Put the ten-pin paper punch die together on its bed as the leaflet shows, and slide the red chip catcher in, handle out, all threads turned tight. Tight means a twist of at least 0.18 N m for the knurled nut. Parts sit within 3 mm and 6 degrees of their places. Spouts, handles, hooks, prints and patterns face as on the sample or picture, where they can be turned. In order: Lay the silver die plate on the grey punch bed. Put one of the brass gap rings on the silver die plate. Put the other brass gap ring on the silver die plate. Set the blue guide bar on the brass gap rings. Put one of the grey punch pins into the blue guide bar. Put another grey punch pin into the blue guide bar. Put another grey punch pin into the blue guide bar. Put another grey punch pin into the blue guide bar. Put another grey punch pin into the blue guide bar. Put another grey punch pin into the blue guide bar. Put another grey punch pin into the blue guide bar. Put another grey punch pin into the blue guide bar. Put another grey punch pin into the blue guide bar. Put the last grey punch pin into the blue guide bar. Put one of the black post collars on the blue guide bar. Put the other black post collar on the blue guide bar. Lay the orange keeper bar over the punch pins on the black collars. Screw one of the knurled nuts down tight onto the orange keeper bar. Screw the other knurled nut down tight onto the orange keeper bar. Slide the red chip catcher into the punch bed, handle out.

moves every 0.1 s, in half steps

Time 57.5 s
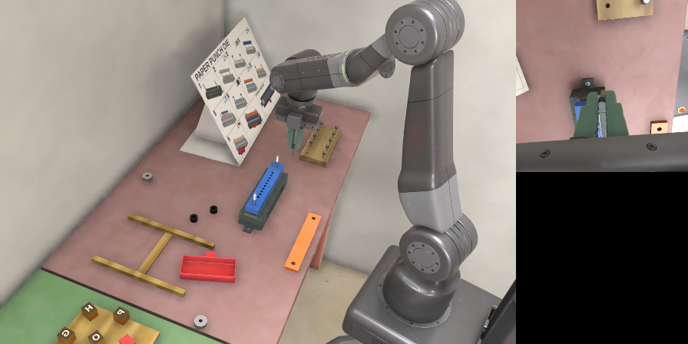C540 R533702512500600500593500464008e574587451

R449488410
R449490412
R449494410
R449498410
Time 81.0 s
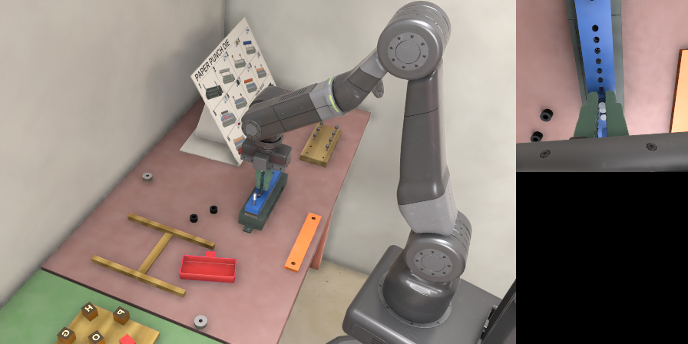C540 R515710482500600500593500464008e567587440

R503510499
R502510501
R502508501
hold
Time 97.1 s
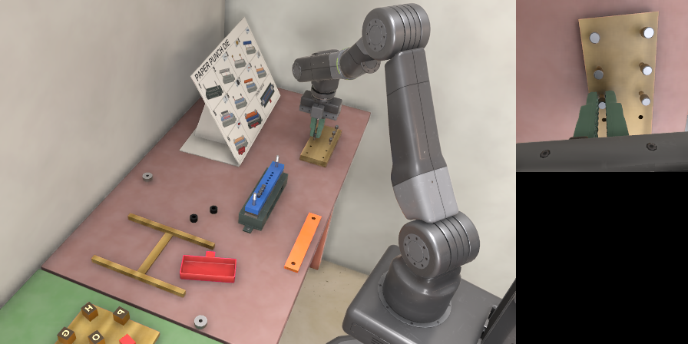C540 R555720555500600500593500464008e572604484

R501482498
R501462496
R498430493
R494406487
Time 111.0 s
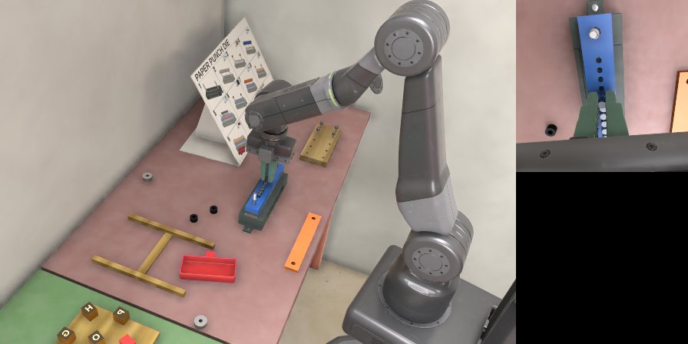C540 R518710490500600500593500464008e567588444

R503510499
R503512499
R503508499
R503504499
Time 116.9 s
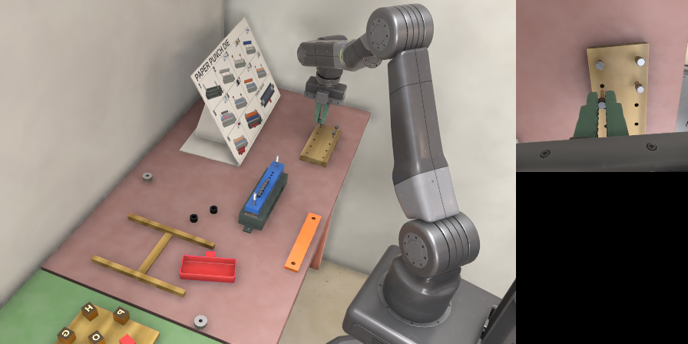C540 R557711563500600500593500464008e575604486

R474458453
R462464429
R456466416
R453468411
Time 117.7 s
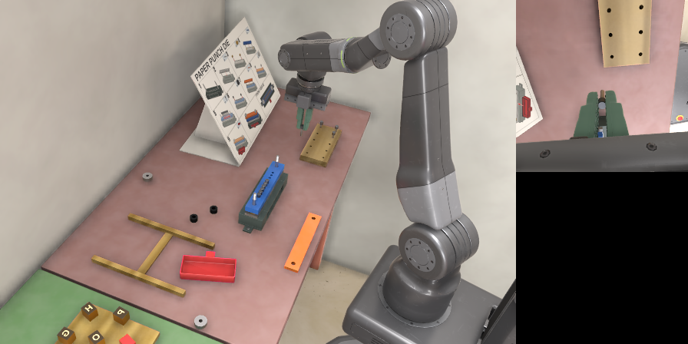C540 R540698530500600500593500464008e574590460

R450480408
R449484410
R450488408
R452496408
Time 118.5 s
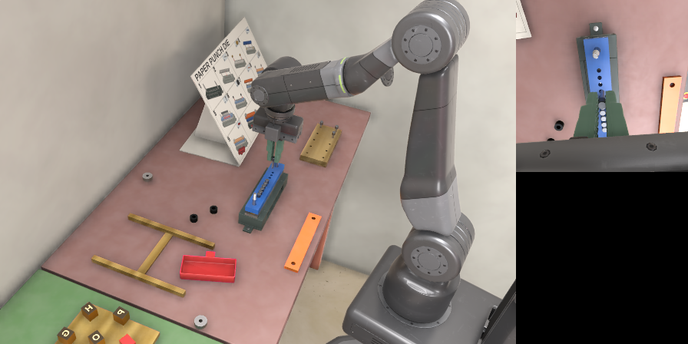C540 R520699494500600500593500464008e573585442

R492536487
R501520498
hold
hold
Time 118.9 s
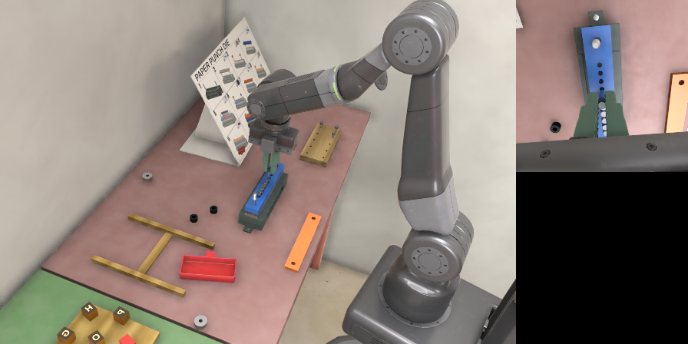C540 R519704492500600500593500464008e570586443

hold
hold
hold
R502500501
hold
R502500501
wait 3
R501502498
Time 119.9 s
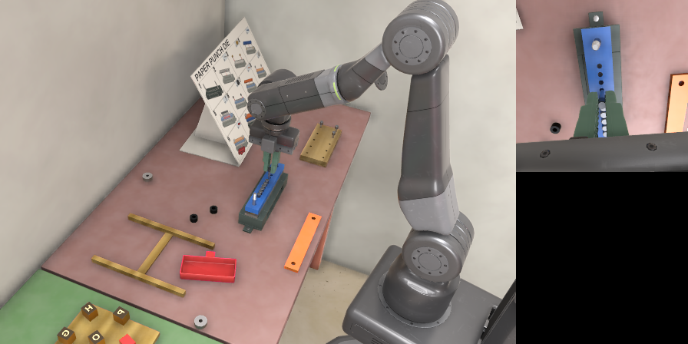C540 R519705493500600500593500464008e570586443

R501504498
R501508498
R500510500
R500510500
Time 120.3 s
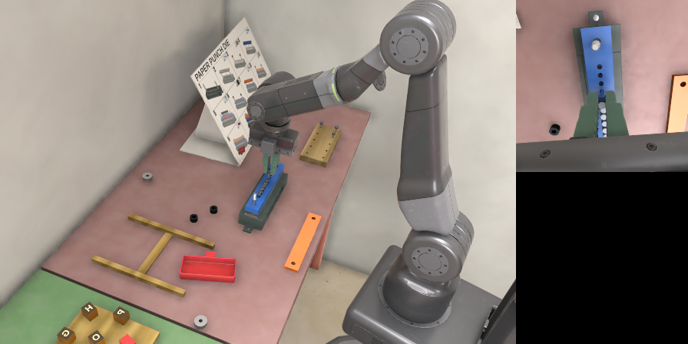C540 R519706493500600500593500464008e569587444

R501510498
R503510499
R503510499
R503510499
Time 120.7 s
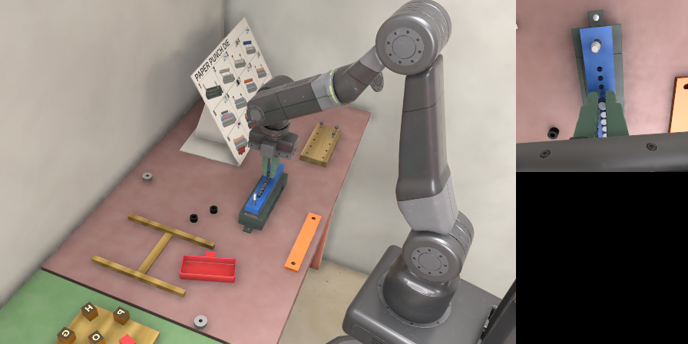C540 R519708493500600500593500464008e568588445

R501510498
R500510500
R502510501
R503510499
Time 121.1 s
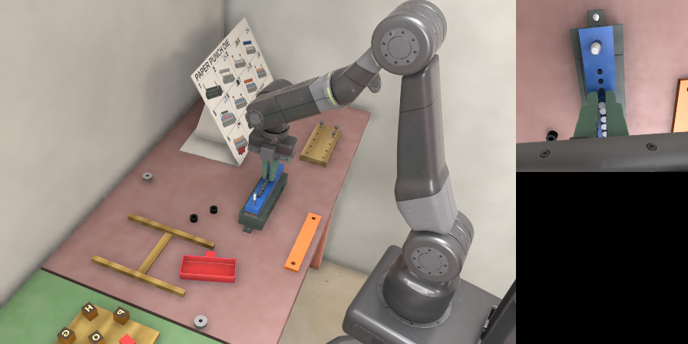C540 R519711493500600500593500464008e566588446

R503508499
hold
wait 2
R500500500500500500514
hold
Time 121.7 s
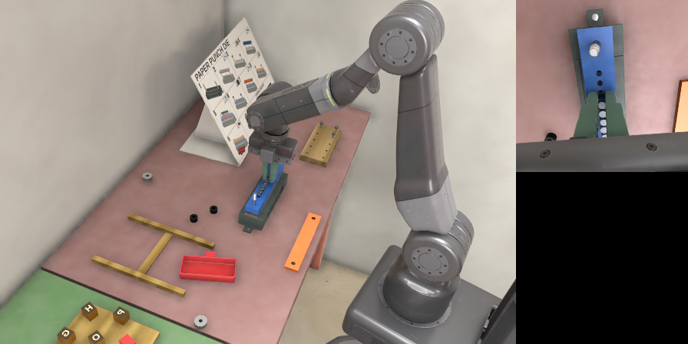C540 R519712493500600500593500464008e566589446

hold
hold
hold
hold
R503490499
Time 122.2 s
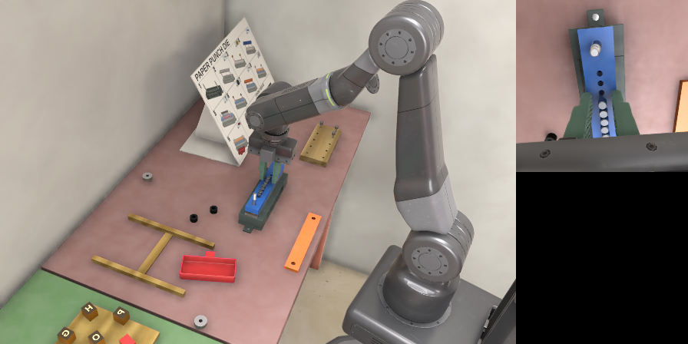C540 R519712493500600500593500464022e565589446

R503472499
R512454513
R531442537
R550448562
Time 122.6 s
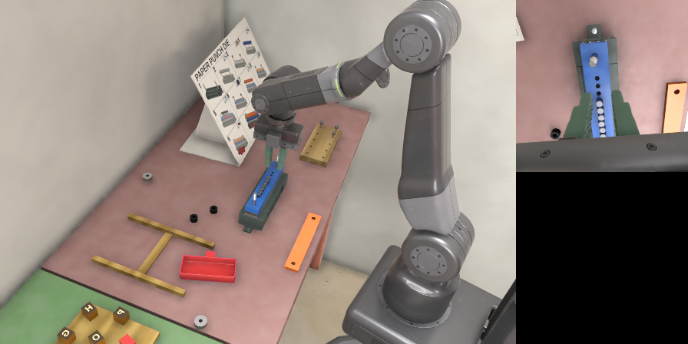C540 R523702498500600500593500464022e571586445

R561468579
R569488586
R570502589
R570510589
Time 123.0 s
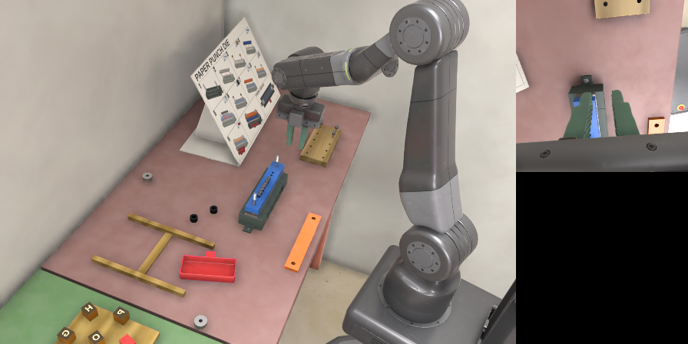C540 R535700514499600499593500464022e576587451

R570514589
R569518586503500499500
R569522586
R569524586
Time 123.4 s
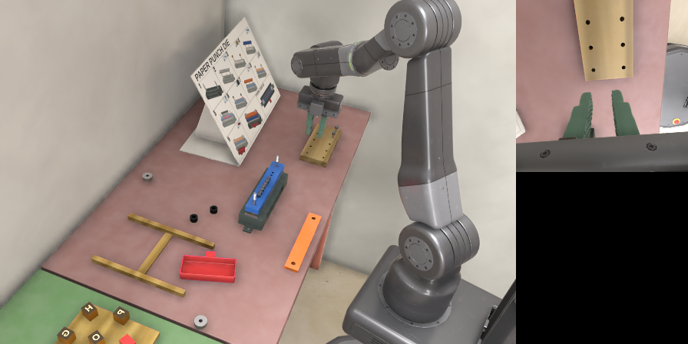C540 R552705536500600500593500464022e577591464

R567528586
R566530583
R565530580
R554526568
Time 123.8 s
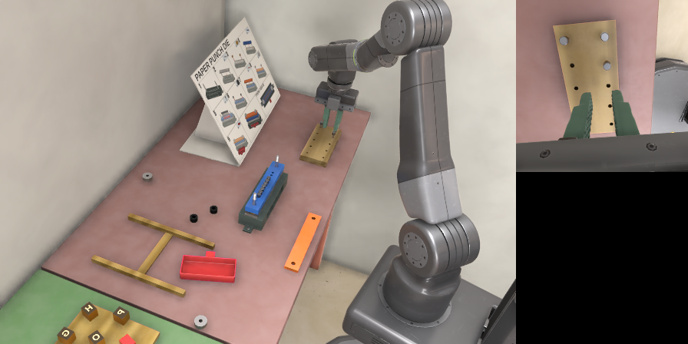C540 R564710552500600500593500464022e579597478

R538520548
R522510527
hold
hold
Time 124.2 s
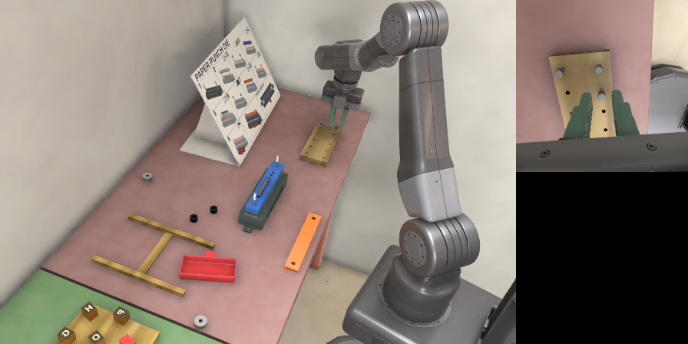C540 R570714559500600500593500464022e580601484

hold
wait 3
R499498496
hold
hold
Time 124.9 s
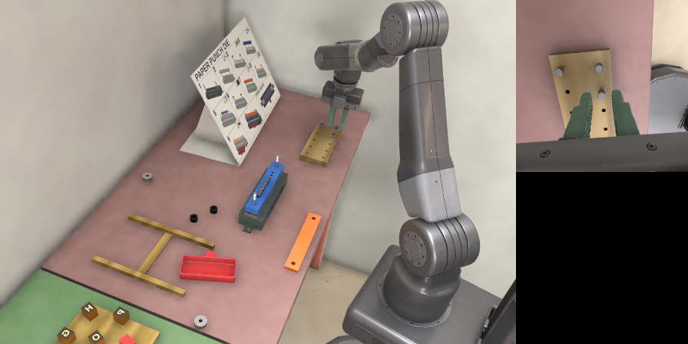C540 R569714559500600500593500464022e580601484

hold
R499506497
R499514497
R498524495
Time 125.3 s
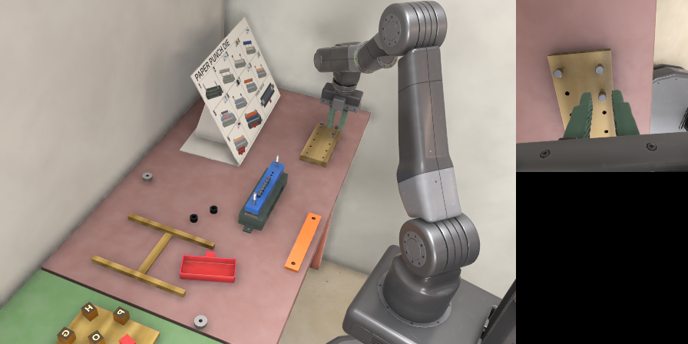C540 R569716559500600500593500464022e580602485

R498526495
R499522496
R501512496
R501504498
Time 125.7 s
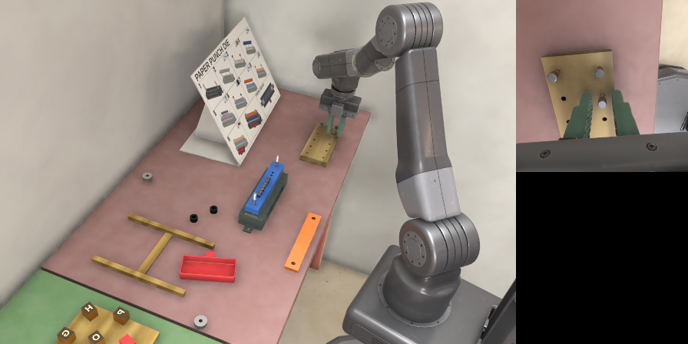C540 R569720559500600500593500464022e579603487

R501500498
R501498498500500500478
hold
hold
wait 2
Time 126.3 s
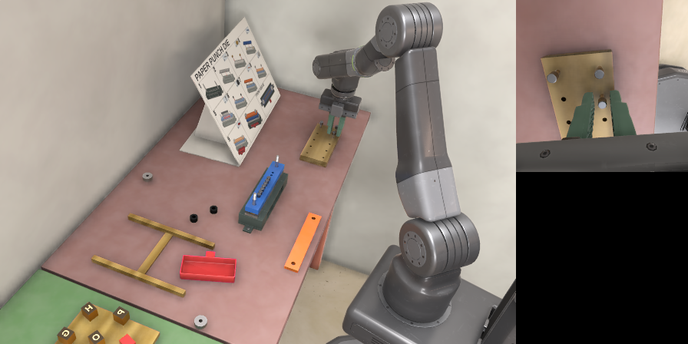C540 R569720559500600500593500464009e579603487

hold
hold
R501484498
R499468497
R499448496
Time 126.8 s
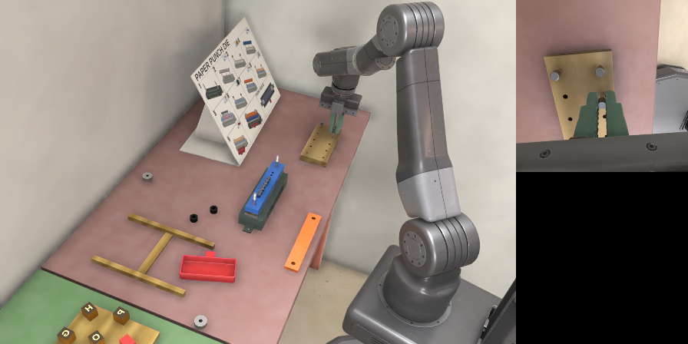C540 R569717559500600500593500464008e579602486

R497438490
R480440472
R461450450
R448460432
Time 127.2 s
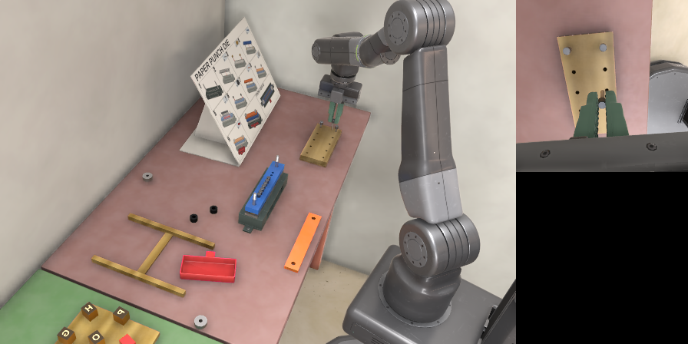C540 R565705553500600500593500464008e580596477

R443466422
R440470419
R438472418
R438476418
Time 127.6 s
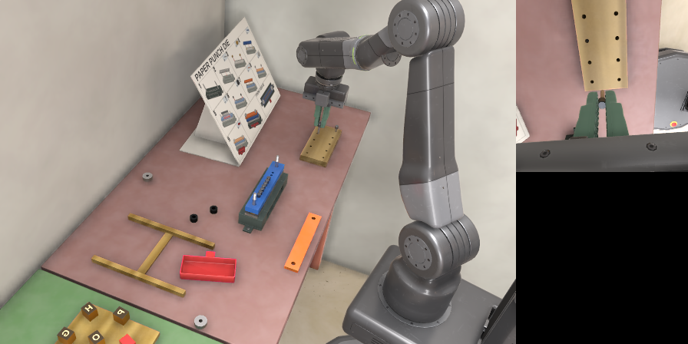C540 R552699537500600500593500464008e578590463

R438478418
R438480418
R439482416
R439486416
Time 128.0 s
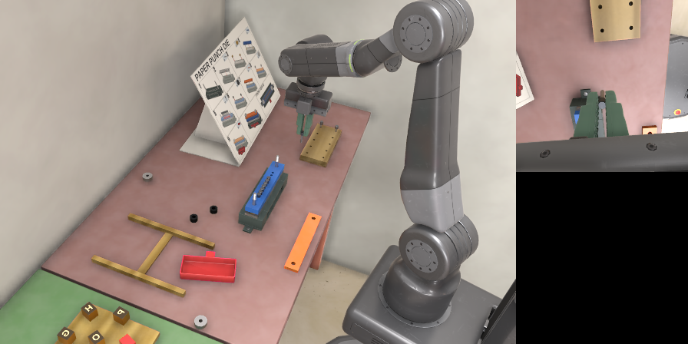C540 R538695519500600500593500464008e578586452

R438490418
R438496418
R439504421
R450526433
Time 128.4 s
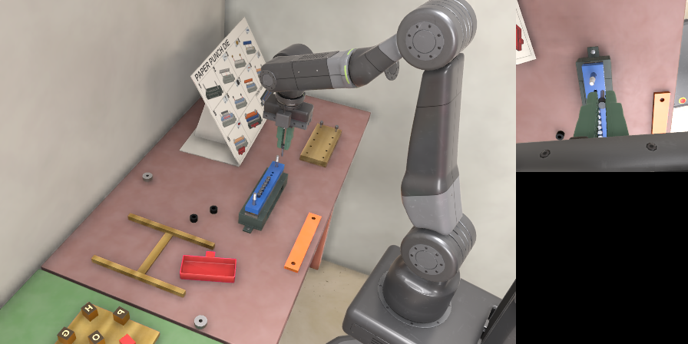C540 R527694504500600500593500464008e576585444

R462546450
R480550474
R493538491
R501520498
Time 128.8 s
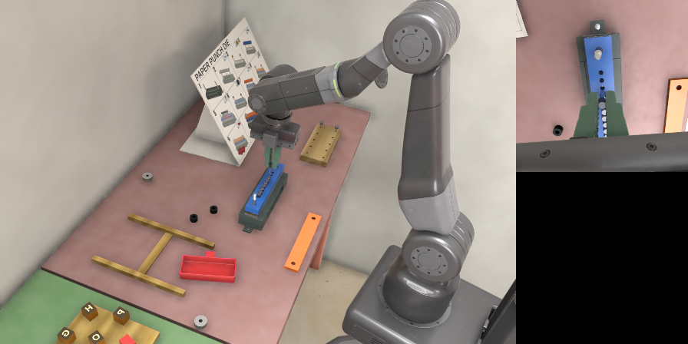C540 R520704495500600500593500464008e570587444

hold
hold
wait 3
R502498501
hold
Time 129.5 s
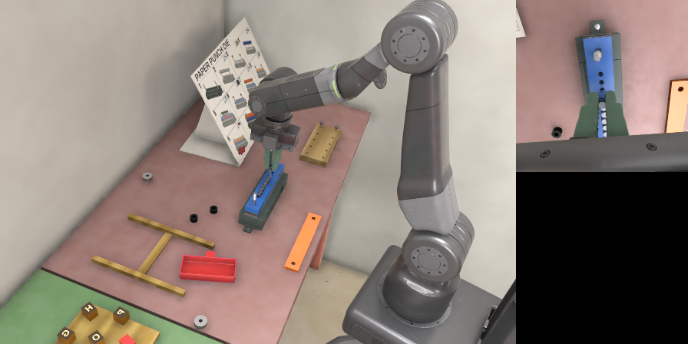C540 R520704495500600500593500464008e570587444

hold
hold
R503502499
R501504498
R501506498
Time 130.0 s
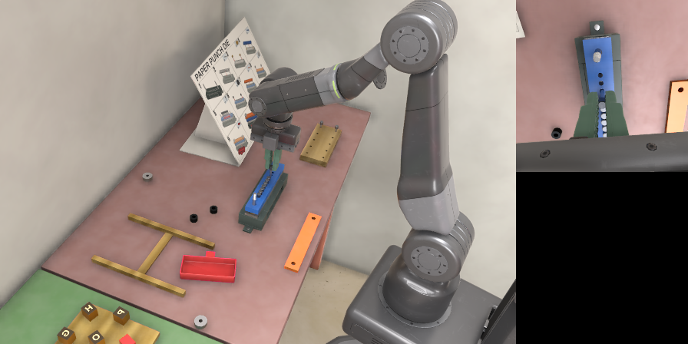C540 R520705495500600500593500464008e570587445

R501508498
R501510498
R500510500
R502510501
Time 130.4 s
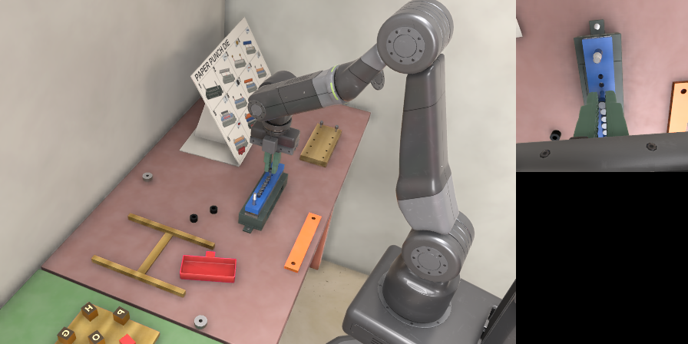C540 R520707495500600500593500464008e568588445

R503510499
R503510499
R501512498
R501512498
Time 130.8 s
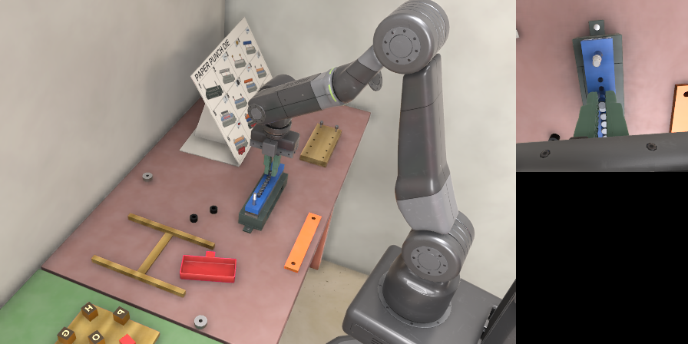C540 R520710495500600500593500464008e567588446

R503510499
R503510499
R503510499
hold
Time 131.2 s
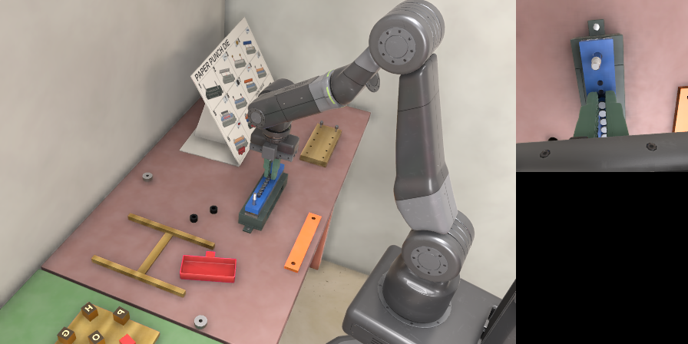C540 R520712495500600500593500464008e566589447

hold
R501500498
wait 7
R501498498500500500514
hold
hold
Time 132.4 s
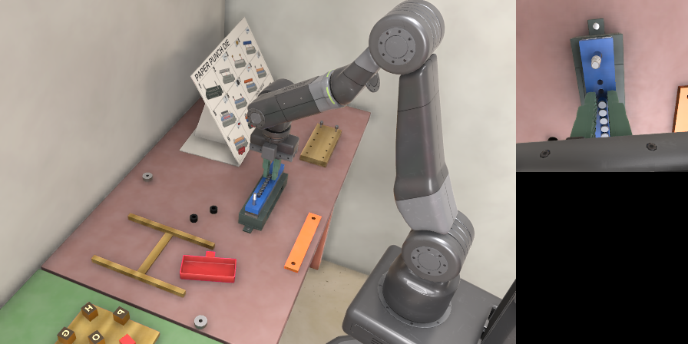C540 R520712495500600500593500464012e566589447

R502500501
hold
R502490501
R502476501
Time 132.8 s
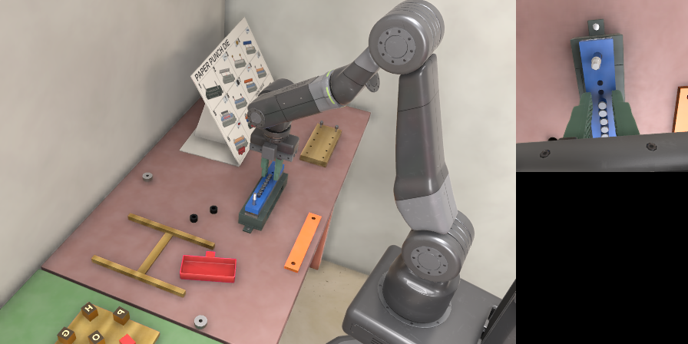C540 R520711495500600500593500464022e566589447

R509458512
R518440528
R531444551
R543464575
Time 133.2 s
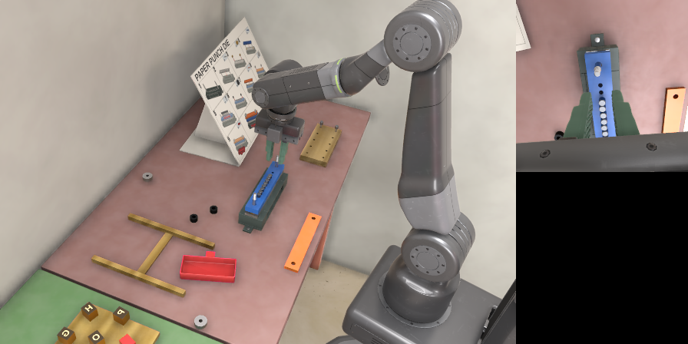C540 R523701501500600500593500464022e572586446

R551488590
R552502593
R552510593
R552514591
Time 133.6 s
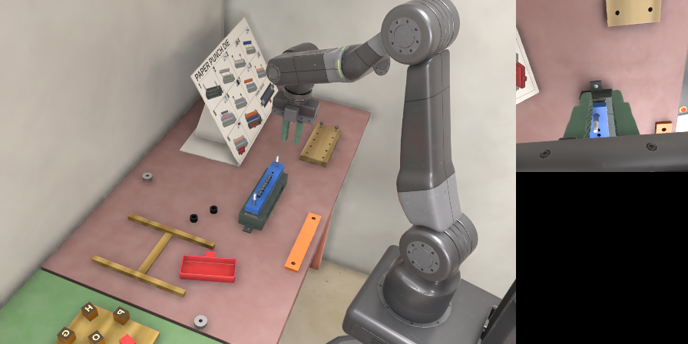C540 R532700519500600500593500464022e573589456

R552516591
R551518588
R551520588
R551522588
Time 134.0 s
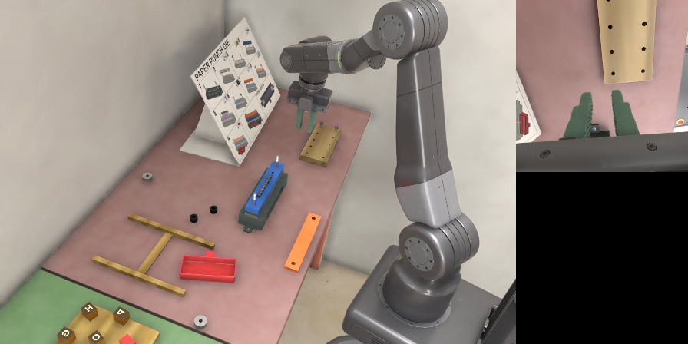C540 R545704541500600499593500464022e573594469

R549524588
R549524588
R550524586
R549524583
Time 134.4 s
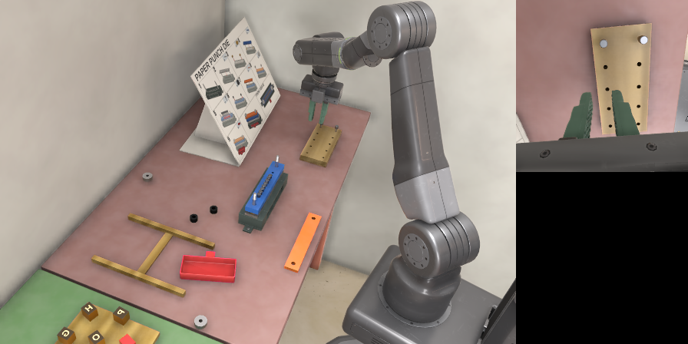C540 R555710560500600499593500464022e574603484

R538520567
R526514545
R513506524
R506502506
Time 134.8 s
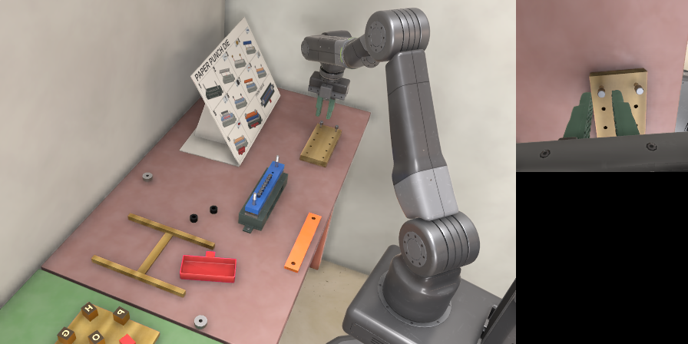C540 R561714572500600500593500464022e576609492

hold
hold
hold
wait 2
R499496497
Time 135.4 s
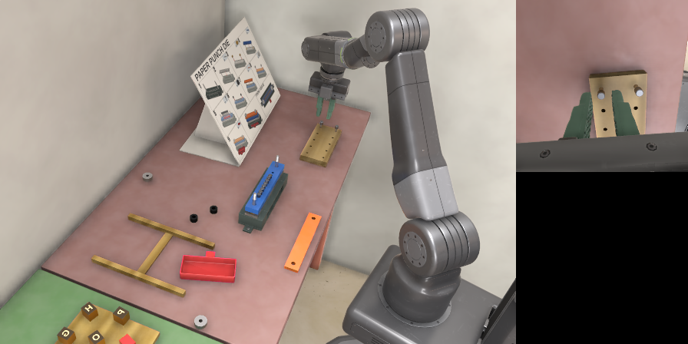C540 R561714572500600500593500464022e576609492

hold
hold
R499500496
R499506496
R499514497
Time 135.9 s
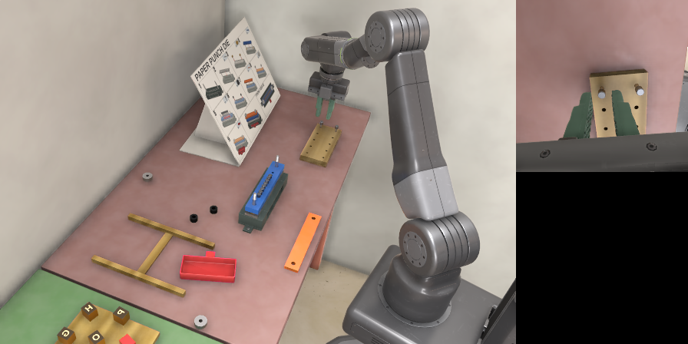C540 R561714571500600500593500464022e575609492

R499524497
R497528497
R499522496
R501512496
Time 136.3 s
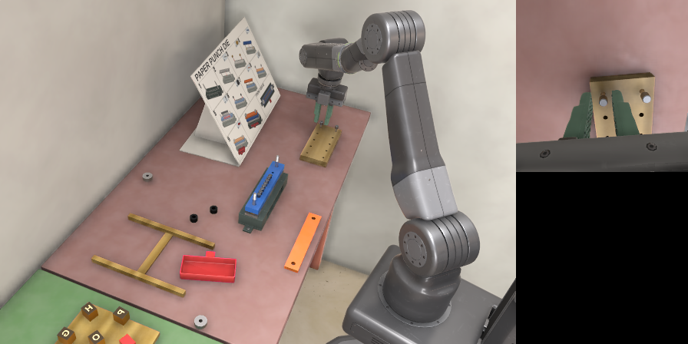C540 R560720571500600500593500464022e574611494

R501504498
R501500498
hold
R501498498500500500478
hold
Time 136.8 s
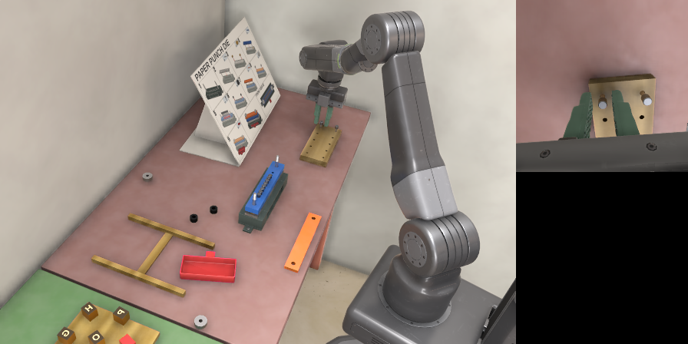C540 R561720571500600500593500464022e574611495

hold
hold
hold
hold
R501494496
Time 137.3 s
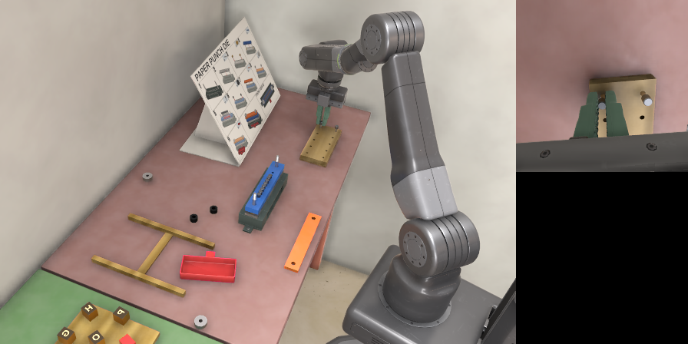C540 R560720571500600500593500464008e574611495

R501480496
R501460496
R499430496
R495406490
